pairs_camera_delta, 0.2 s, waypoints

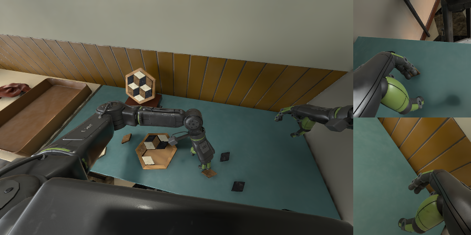R 444 35 476, 0 59 81, -23 -78 58, 61, tips 15 9 124, 24 84 126, 7 85 125, -10 40 66, -21 39 59. L 95 194 541, -7 55 84, -57 -71 41, 44, tips 15 -17 124, 24 -77 126, 7 -76 125, -10 -41 65, -21 -40 59. Base. Head 7 54. Camera 624, 0 -58 -81

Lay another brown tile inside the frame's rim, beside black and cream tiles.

R: position x=+0 y=+0 z=+0 rotation rx=-0.1 ry=-0.5 rz=-0.1 thumb thumb_x=+0 thumb_y=+0 thumb_z=+0 index index_x=+0 index_y=+0 index_z=+0 middle middle_x=+0 middle_y=+0 middle_z=+0 little little_x=+0 little_y=+0 little_z=+0 | L: position x=+43 y=+24 z=-9 rotation rx=-2.0 ry=+6.0 rz=+4.3 grip=-1 thumb thumb_x=+0 thumb_y=+0 thumb_z=+0 index index_x=+0 index_y=+0 index_z=+0 middle middle_x=+0 middle_y=+0 middle_z=+0 ring ring_x=+0 ring_y=+0 ring_z=+0 little little_x=+0 little_y=+1 little_z=+1 | base forward=+0 left=+0 turn_left=+0.0 | head pan=+0.0 tilt=+0.1
